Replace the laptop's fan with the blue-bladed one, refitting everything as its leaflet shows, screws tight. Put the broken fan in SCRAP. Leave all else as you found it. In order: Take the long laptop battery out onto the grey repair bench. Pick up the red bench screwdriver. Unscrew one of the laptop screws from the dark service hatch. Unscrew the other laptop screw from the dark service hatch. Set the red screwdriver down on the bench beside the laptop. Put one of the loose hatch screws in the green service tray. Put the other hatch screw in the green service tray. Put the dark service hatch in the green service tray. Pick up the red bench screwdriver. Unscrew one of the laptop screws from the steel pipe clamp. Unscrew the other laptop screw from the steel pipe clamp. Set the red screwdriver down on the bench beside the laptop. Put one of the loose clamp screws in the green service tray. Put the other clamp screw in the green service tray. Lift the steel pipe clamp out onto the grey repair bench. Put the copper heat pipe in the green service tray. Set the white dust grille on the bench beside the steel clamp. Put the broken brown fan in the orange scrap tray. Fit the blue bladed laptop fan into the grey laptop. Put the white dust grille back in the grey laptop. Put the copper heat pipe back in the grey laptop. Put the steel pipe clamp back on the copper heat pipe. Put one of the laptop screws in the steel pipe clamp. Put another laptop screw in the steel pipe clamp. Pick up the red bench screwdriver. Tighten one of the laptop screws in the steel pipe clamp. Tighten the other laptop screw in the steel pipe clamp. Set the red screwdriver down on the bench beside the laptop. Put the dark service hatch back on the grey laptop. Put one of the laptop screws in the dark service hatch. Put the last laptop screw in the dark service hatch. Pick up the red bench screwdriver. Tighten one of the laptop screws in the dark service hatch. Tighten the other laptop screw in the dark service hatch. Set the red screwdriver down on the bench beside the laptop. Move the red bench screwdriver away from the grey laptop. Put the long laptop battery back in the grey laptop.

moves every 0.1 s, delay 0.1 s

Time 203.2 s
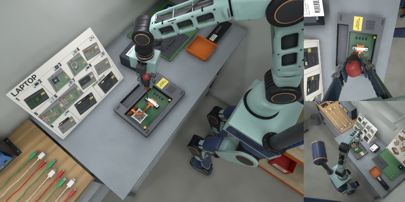C563 R495677361500600501597500477031e575573349

R502502501499442500500
R501502501499442499500
R501502501500441499500
R501502501500441500500
R501502502499442500500
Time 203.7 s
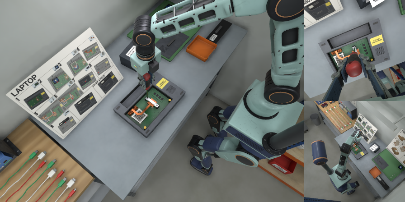C563 R495677361500600501565500576031e576573354

R500502502499442499500
R499502501500442499500
R500502501500442500500
R500502501500442500500
R499502502500441500500e501504516
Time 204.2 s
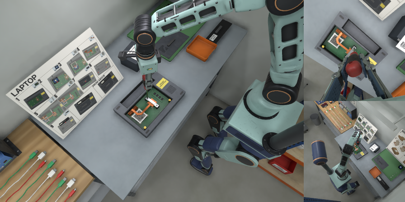C563 R495677361500600500464500593031e577574359

R499502501500442499500
R499502502499442499500
R499502501499441500500
R499502501499442500500
R499502500500442500500
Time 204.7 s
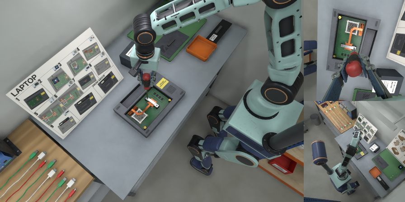C563 R495677362500600500401500512031e577576367

R499501500500446500500
R499501500500466500500
R499501501500487500500
hold
hold
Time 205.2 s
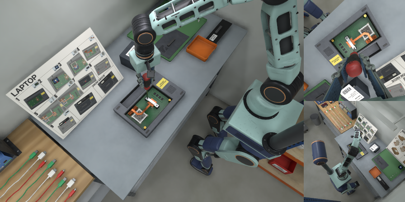C563 R494677362500600500413500451031e577578372

R500498501
R500494501500504500500
R501494501500524500500
R501497500500546501500
R501500499501556501500
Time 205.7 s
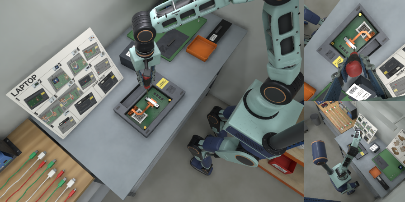C563 R495676362500600500403500474031e577577371

R502500499501557500500
R501500499500557500500
R501499500500557500500
R501499500500558500500
R501500499500557500500
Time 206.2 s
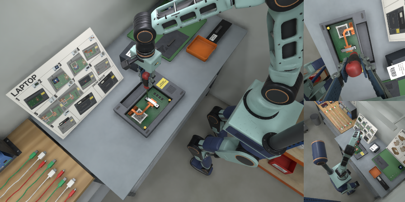C563 R495675362500600500431500573031e577575363

R501500498500557500500
R500500499500558500500
R500500499501557500500
R500500499501558501500
R500499498501557501500
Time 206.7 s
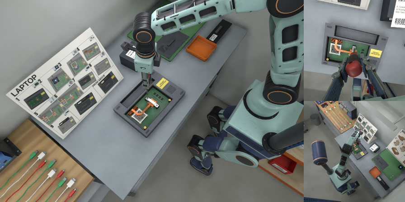C563 R495676361500600500533500595031e577574357

R499499499500557500500
R499500499500558500500
R499501500500557500500
R499500499500557501500
R499499500500557501500
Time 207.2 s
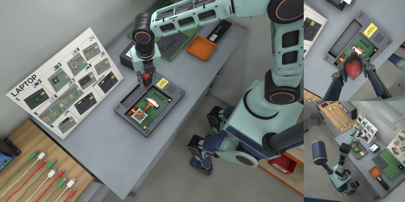C563 R495676361500600500599500516031e576573351

R499499500501557500500
R499500500501557500500
R499500501500557500500
R499500501500553500500
R499504501500534500500e497501499
